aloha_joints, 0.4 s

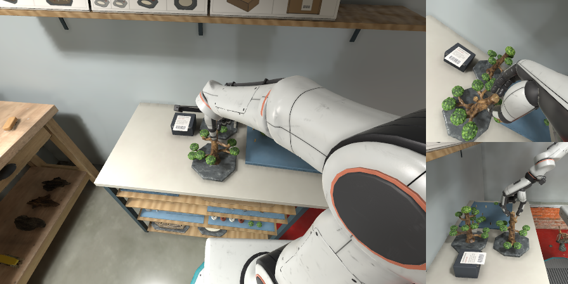R joints -24 -2 123 -47 37 50, 558 167 225, 0 0 -100, 99 -13 0, 31, tips 21 40 177, 34 92 178, 9 92 177, -14 57 94, -31 55 84. Torso joints 573. Base. Camera 19 160 786, 65 2 -76, 3 -100 0
[-0.424, -0.033, 2.154, -0.820, 0.638, 0.876, 0.23, 0.021, 0.040, 0.177, 0.034, 0.092, 0.178, 0.009, 0.092, 0.177, -0.014, 0.057, 0.094, -0.031, 0.055, 0.084, 0.573, 0.000, 0.000, 0.000]

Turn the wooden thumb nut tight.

[-0.435, -0.025, 2.145, -0.853, 0.674, 0.936, 0.14, 0.021, 0.047, 0.177, 0.034, 0.086, 0.178, 0.009, 0.087, 0.177, -0.014, 0.057, 0.093, -0.030, 0.055, 0.084, 0.573, 0.000, 0.000, 0.000]
